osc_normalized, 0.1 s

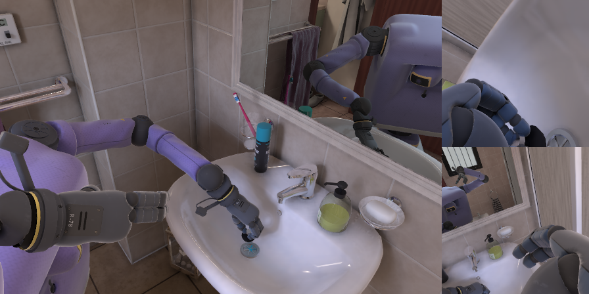R 405 -65 1202, 7 79 -61, 99 -13 -6, 83, tips 17 -11 104, 26 92 107, 7 92 107. L 628 232 790, 20 15 -97, -82 57 -8, 8, tips 17 -27 105, 26 -51 106, 7 -51 106. Camera 524 -414 1531, 3 82 -57, 100 -3 1

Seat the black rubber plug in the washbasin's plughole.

[0.000, 0.000, 0.000, 0.000, 0.000, 0.000, -1.00, 0.000, 0.000, 0.000, 0.000, 0.000, 0.000, 0.000, 0.000, 0.000, 0.002, 0.003, -0.022, 0.005, -0.003, -0.003, 1.00, 0.000, 0.000, 0.000, 0.000, 0.000, 0.000, 0.000, 0.000, 0.000]
